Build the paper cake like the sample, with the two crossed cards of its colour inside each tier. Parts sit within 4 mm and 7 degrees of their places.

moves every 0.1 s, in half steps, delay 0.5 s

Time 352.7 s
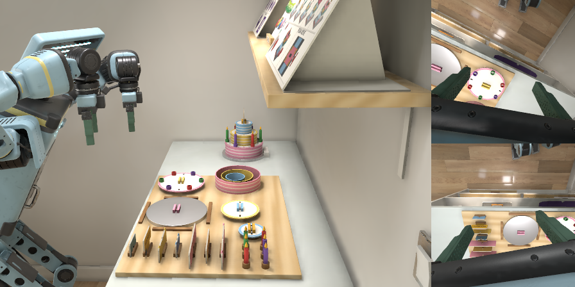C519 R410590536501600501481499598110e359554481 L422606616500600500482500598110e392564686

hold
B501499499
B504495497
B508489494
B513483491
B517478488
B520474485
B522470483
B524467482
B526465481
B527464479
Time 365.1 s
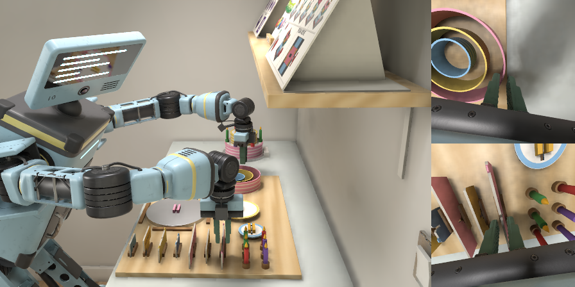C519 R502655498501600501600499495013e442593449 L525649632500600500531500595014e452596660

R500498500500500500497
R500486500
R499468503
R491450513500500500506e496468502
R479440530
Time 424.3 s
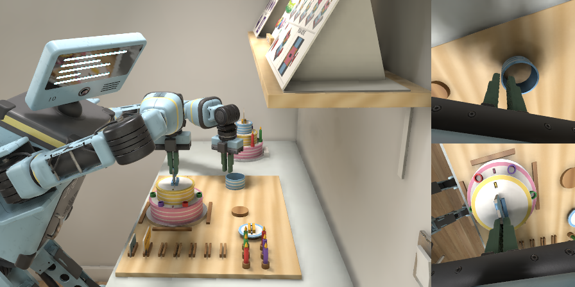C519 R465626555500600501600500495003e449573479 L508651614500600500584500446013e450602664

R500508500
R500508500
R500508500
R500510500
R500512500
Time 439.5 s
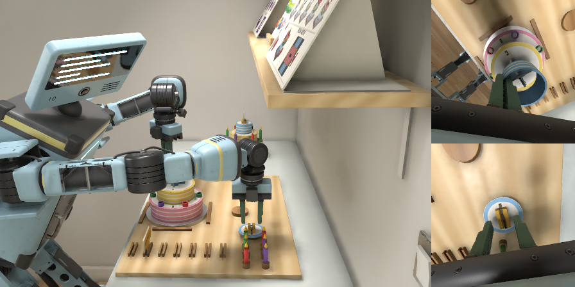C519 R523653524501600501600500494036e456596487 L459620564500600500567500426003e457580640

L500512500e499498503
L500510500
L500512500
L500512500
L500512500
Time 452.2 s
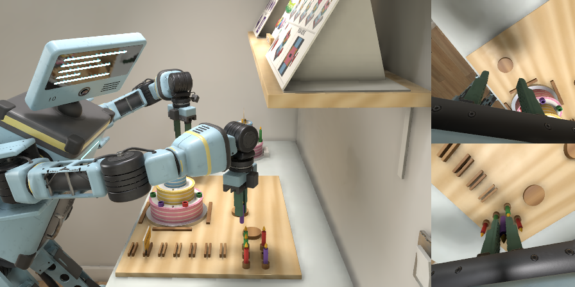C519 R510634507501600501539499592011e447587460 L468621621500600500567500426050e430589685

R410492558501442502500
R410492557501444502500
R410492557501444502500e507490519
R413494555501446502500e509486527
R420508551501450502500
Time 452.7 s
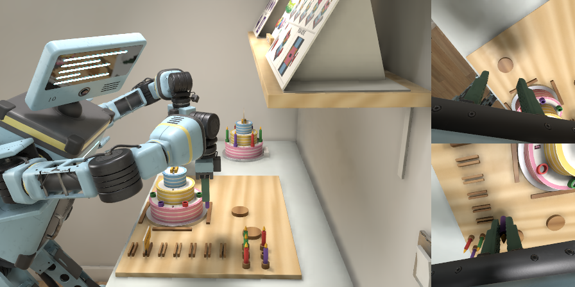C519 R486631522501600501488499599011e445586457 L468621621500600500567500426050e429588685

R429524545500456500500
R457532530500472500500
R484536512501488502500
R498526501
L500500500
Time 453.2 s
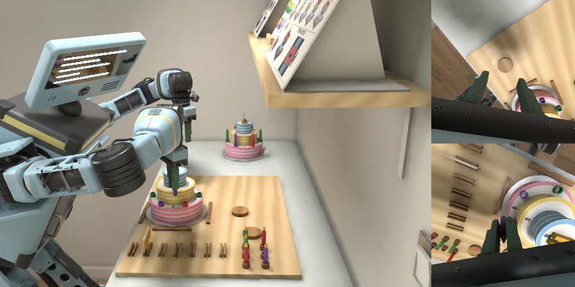C519 R462629537501600501440499580011e447584462 L468621621500600500567500426050e429588685

R500500500
hold
hold
R502502499
R502506499
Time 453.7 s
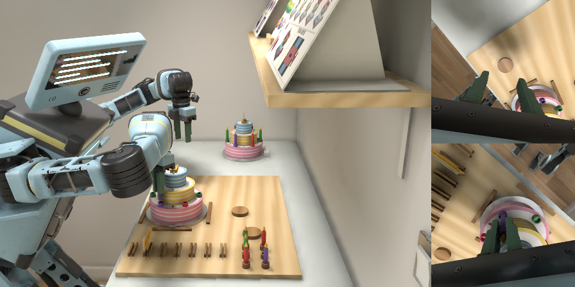C519 R454636542500600501427499568011e449587465 L468621621500600500567500426050e429588685

R502508499
R500506500
R500508500
R500510500
R500512500
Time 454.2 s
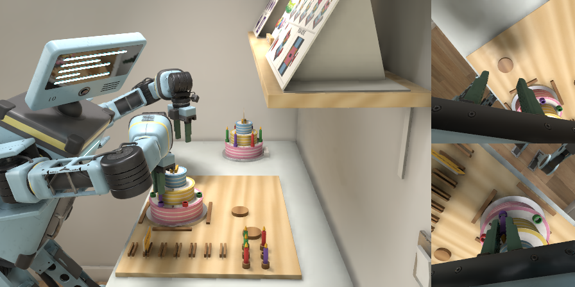C519 R454637542500600502427499568011e449588465 L468621621500600500567500426050e429588685

R500512500
R500512500499500498500
R500510500
hold
hold
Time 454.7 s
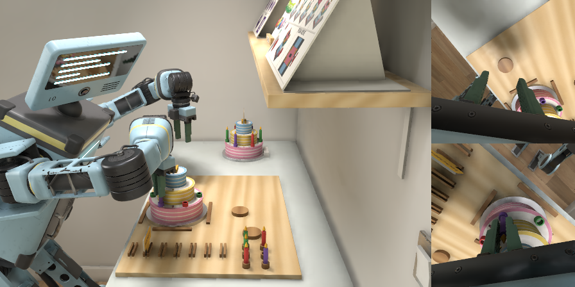C519 R454639542500600502427499568011e449589465 L468621621500600500567500426050e429588685

R500502500500500500511
hold
hold
hold
R500496500
R500480500
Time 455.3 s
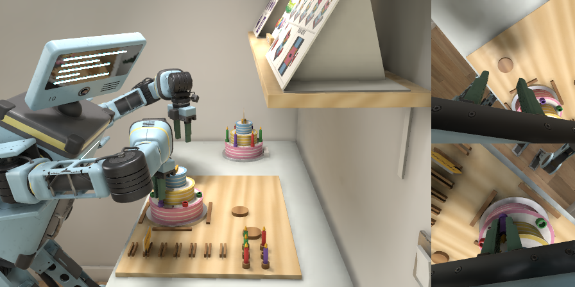C519 R454641542501600501427500568011e450590465 L468621621500600500567500426050e429588685

R500460500e495474498
R504434498500502500500e491460500
R514420493500508500504e488454497
R536428478500520500500
R557444466500530500500
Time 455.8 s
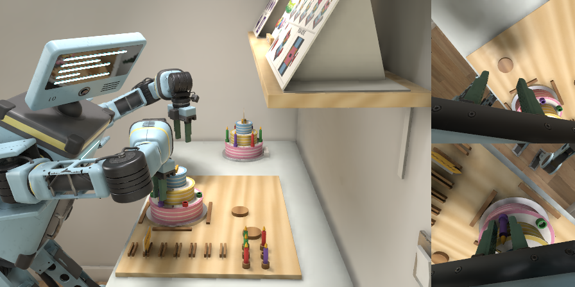C519 R454640542501600501427500568022e450589465 L468621621500600500567500426050e429588685

R567472459500534500500
R571492459500536500500
R573508458500536500500
R572516456500538500500
R570520457500538500500e498506492
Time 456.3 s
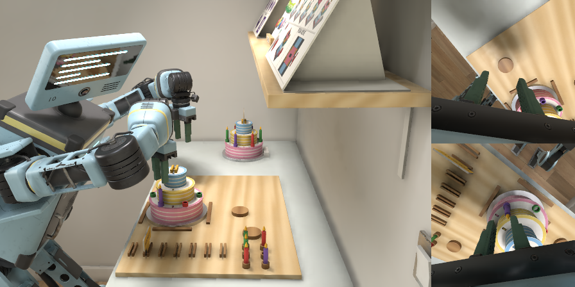C519 R460623539501600501434500575026e446580463 L467621622500600500567499426050e429588685

R571522459500536500500
R571524459499536498500
R571528459499536498500
R571528459500536500500
R569528458500536500500
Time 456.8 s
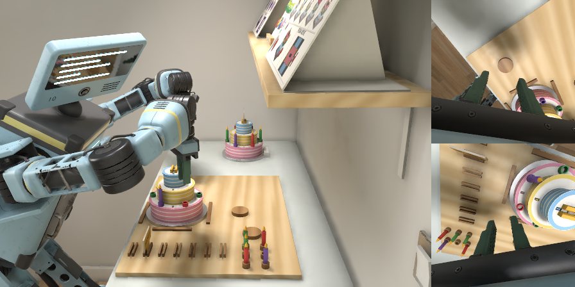C519 R479623528500600502464499593026e445582459 L468621621500600500567500426050e429588685

R569528458499536498500
R570532460499536498500
R568536461500536500500
R560542467500530500500
R540542477499520498500
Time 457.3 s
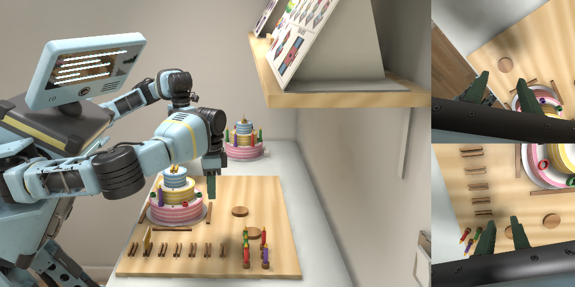C519 R498630517500600502497498600026e447587460 L468621621500600500567500426050e429588685

R521536488499510498500
R507518497
hold
hold
R500500500
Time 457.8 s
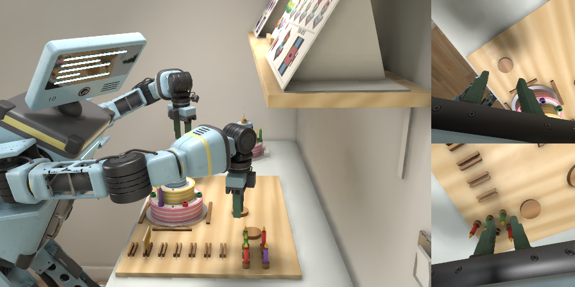C519 R516640506500600501528499596026e450592466 L468621621500600500567500426050e429588685

R500504500
R500518500
R499534498500502500495
R501548497
R500552500
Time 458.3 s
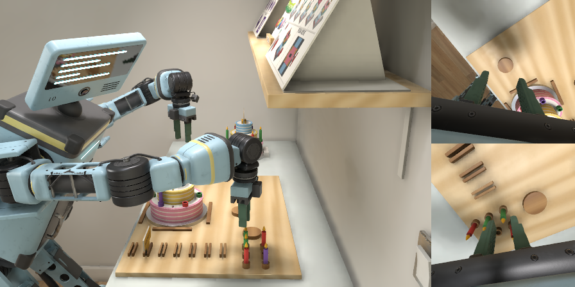C519 R517643505501600501531499595026e451594466 L468621621500600500567500426050e429588685

R500544500
R500528500
R500512500
R500502500
R500500500500500500488
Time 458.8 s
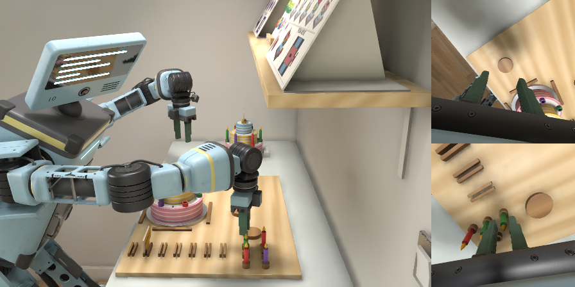C519 R517653505500600501531499595021e451598465 L468621621500600500567500426050e429588685

hold
hold
hold
hold
R500490500500500500497
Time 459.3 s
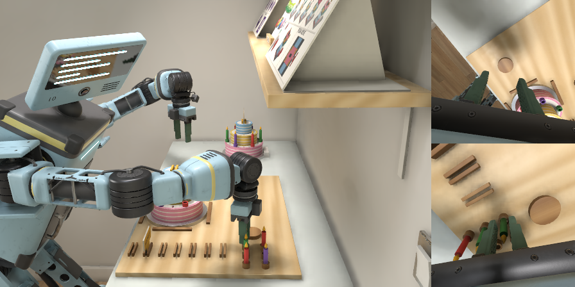C519 R517657505501600501531499595021e451600465 L468621621500600500567500426050e429588685

R500474500e497482499
R490452507500498500500e496466497
R476434518e495462494
R456430534500496500500
R438440547501492502500
R428448554501492502500
R425452556500492500500
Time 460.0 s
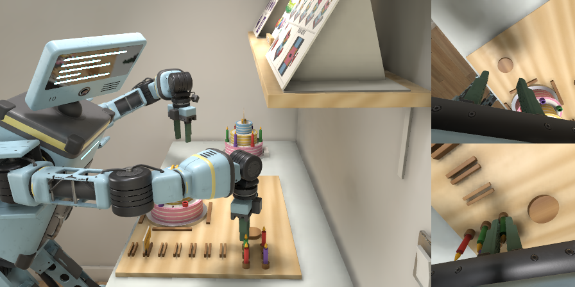C519 R517653505501600501531499595011e450596465 L468621621500600500567500426050e429588685

R424454559500492500500
R424456559501492502500
R424454559501492502500
R426454558500492500500e496464515
R424456559500492500500
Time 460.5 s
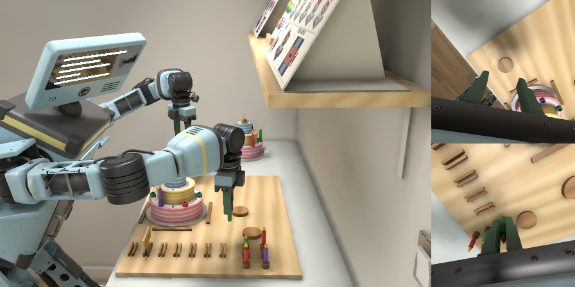C519 R502636517500600501526499597011e448588461 L468621621500600500567500426050e429588685

R422458560501492502500
R422462560501492502500
R420466560501492502500
R418478561500492500500e501470539
R418490564500492500500e502472546
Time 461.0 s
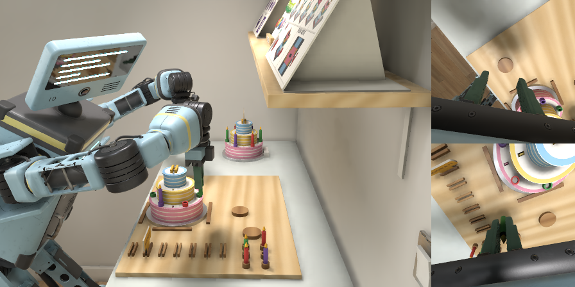C519 R482624532501600501518499598011e447579464 L468621621500600500567500426050e429588685

R422514560501492502500e506488546
R432542553501492502500
R447566538
R469582524500496500500
R487576511
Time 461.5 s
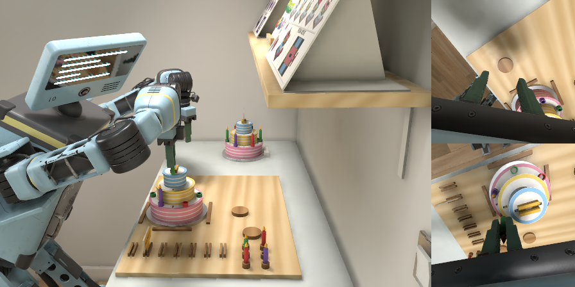C519 R460615549501600501511499599011e447572474 L468621621500600500567500426050e429588685

R495556504
R498532501
hold
hold
hold
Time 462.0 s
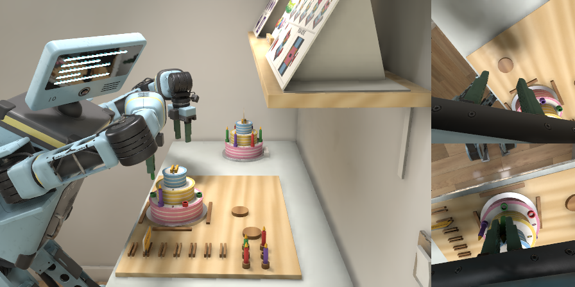C519 R445630560500600501505499600011e451578483 L468621621500600500567500426050e429588685

R502502499
R502504499e498494496
R502506499
R500506500
R500510500
R500510500
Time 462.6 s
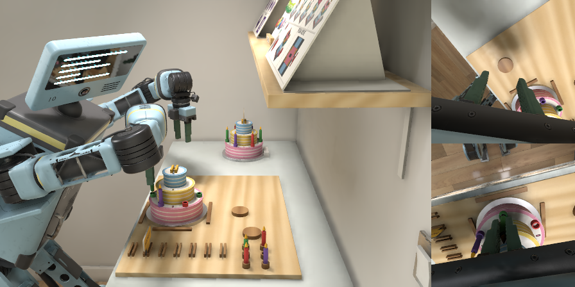C519 R445636560500600501505499600011e452580483 L468621621500600500567500426050e429588685

R500512500
R500512500
R500512500
R500510500
R500506500
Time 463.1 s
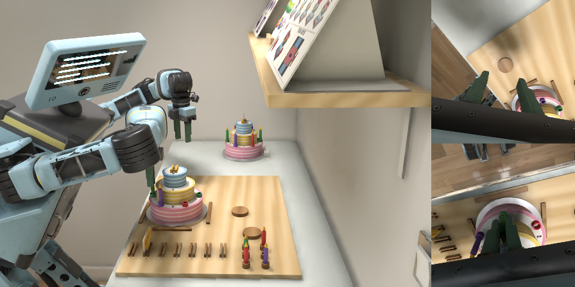C519 R445638560500600501505499600011e452580483 L468621621500600500567500426050e429588685

hold
hold
R500502500500500500511
hold
hold
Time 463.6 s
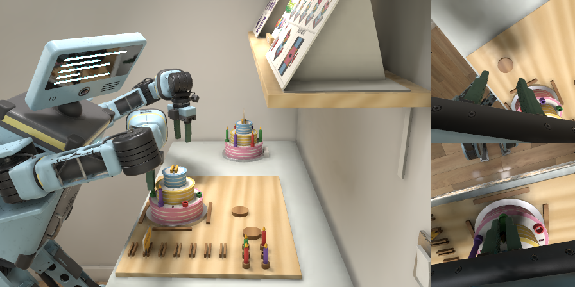C519 R445641560500600501505499600011e452582483 L468621621500600500567500426050e429588685

hold
R500494500
R500476500
R502452499
R507428497500502500500
R518418487500504500504
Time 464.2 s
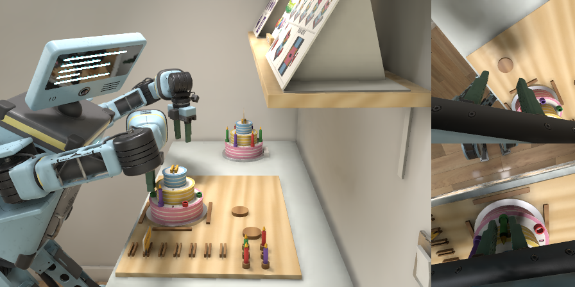C519 R445641560500600501505499600022e452582483 L468621621500600500567500426050e429588685

R543424470500508500500
R566444457500512500500e485480465
R583468447500514500500e489496459
R588490442500514500500e492506460
R590504442500516500500
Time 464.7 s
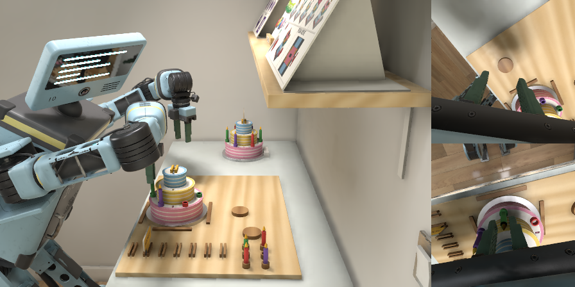C519 R446629559500600501506499600022e450576481 L468621621500600500567500426050e429588685

R590510442500516500500
R590516442500516500500
R588520442500516500500
R590522442497516499500
R588522442497516499500
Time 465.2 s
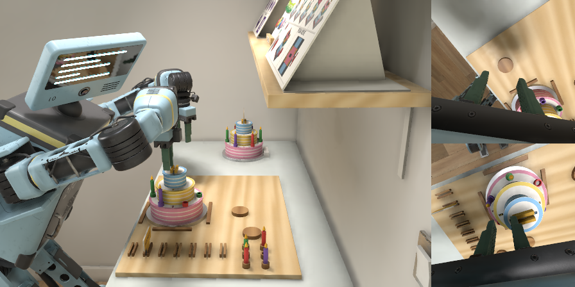C519 R466619546500600502518498598026e447575470 L468621621500600500567500426050e429588685

R587520445499516498500
R589522444500516500500
R590522443499516498500e509514518
R589524444499516498500e511512528
R587528445499514498500e514516538
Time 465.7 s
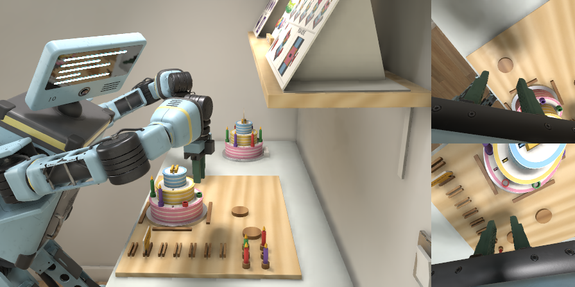C519 R490624530500600501533499595026e448581466 L468621621500600500567500426050e429588685

R582534449499514498500
R570542457499512498500
R558548468501510497500
R537546480
R518538491499502498500
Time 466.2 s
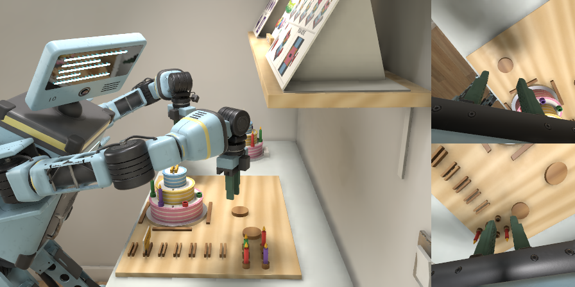C519 R514630514500600501547499589026e451586473 L468621621500600500567500426050e429588685

R506520499
R501508502
R501500502
hold
hold
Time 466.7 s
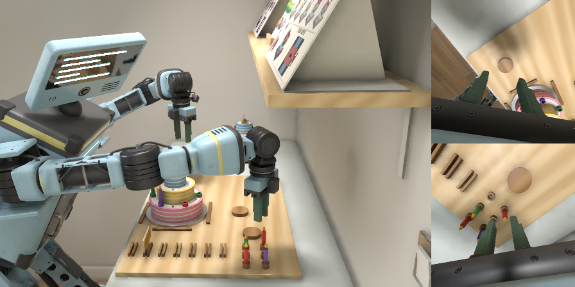C519 R529642505500600502554499584026e455594484 L468621621500600500567500426050e429588685

R501516502
R500534500501500502495
R500550500
R501552502
R500542500
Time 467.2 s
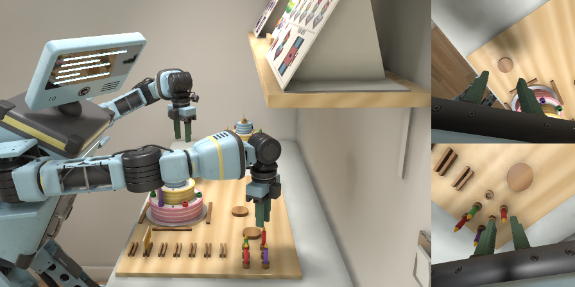C519 R530644505501600501554499584026e455594484 L468621621500600500567500426050e429588685

R500530500
R500514500
R500504500
hold
R500500500499500498489
